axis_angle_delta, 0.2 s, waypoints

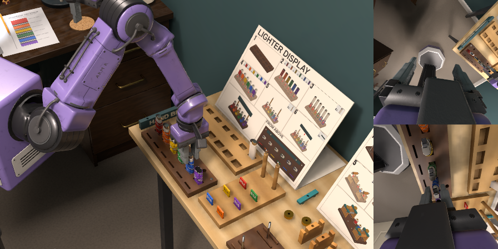R 397 -384 80, 1 0 -100, 90 -44 1, 25. L 491 17 324, 0 0 -100, 4 -100 0, 94. Base. Camera -503 -968 1225, 60 40 -69, 55 -84 0

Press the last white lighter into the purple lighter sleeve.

right position: 0.0 0.0 0.0
left position: 0.0 0.0 0.0
base: 0.0 0.0 0.0
